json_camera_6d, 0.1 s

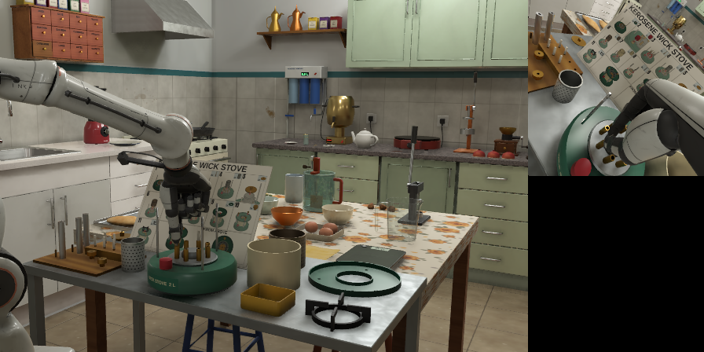R -212 141 1369, -1 98 18, 6 -18 98, 0, tips 23 56 177, 24 78 178, 9 64 89, -15 61 79, -31 60 72. Base. Camera 483, 1 -99 -15
{"arm": {"position": [-0.212, 0.141, 1.369], "rotation": [-0.998, -0.023, 0.061, 0.064, -0.183, 0.981], "gripper": 0.000, "thumb": [0.023, 0.056, 0.177], "index": [0.024, 0.078, 0.178], "middle": [0.009, 0.064, 0.089], "ring": [-0.015, 0.061, 0.079], "little": [-0.031, 0.060, 0.072]}, "base": [0.000, 0.000, 0.000]}

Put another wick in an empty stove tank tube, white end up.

{"arm": {"position": [-0.212, 0.149, 1.371], "rotation": [-0.998, -0.023, 0.061, 0.065, -0.183, 0.981], "gripper": 0.000, "thumb": [0.026, 0.073, 0.171], "index": [0.026, 0.061, 0.172], "middle": [0.009, 0.064, 0.089], "ring": [-0.014, 0.061, 0.080], "little": [-0.031, 0.060, 0.072]}, "base": [0.000, 0.000, 0.000]}
